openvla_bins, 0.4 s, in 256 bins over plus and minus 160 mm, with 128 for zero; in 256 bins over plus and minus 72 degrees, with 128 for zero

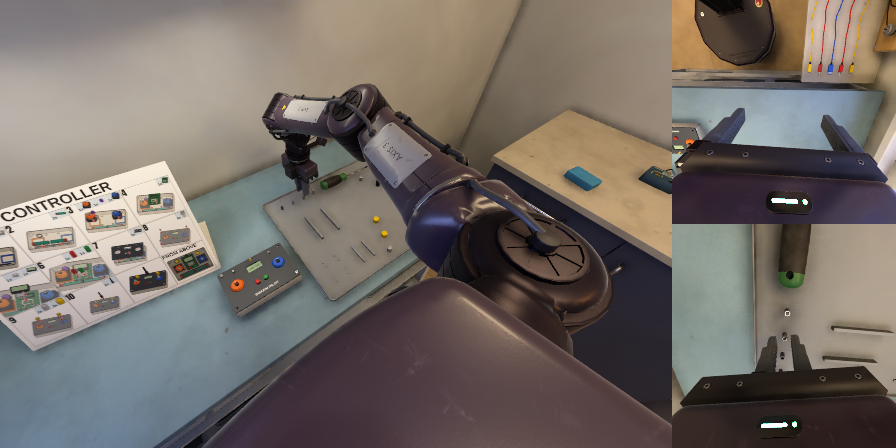R -107 -112 857, 0 63 78, 72 54 -43, 20. L -397 320 278, 0 62 78, -85 41 -33, 110. Base. Head -46 52. Camera 650, 0 -62 -79

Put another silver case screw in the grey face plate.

127 129 128 128 128 128 45 128 128 128 128 128 128 255 128 128 128 128 128
